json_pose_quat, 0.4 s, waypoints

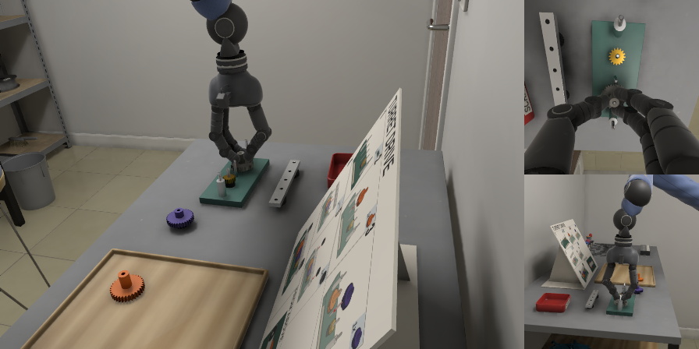R 753 44 877, 0 -1 -100, -94 35 -1, 2, tips 0 -14 176, 15 12 178, -15 10 178. Base. Camera 795 -805 1282, -1 88 -48, 100 -4 -8
{"arm": {"position": [0.753, 0.044, 0.877], "rotation": [0.001, 0.569, -0.823, 0.006], "gripper": 0.002, "thumb": [0.000, -0.014, 0.176], "index": [0.015, 0.012, 0.178], "middle": [-0.015, 0.010, 0.178]}, "base": [0.000, 0.000, 0.000]}

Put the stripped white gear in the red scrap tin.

{"arm": {"position": [0.764, 0.042, 0.929], "gripper": 0.000, "thumb": [0.000, -0.009, 0.174], "index": [0.015, 0.006, 0.176], "middle": [-0.015, 0.006, 0.177]}}
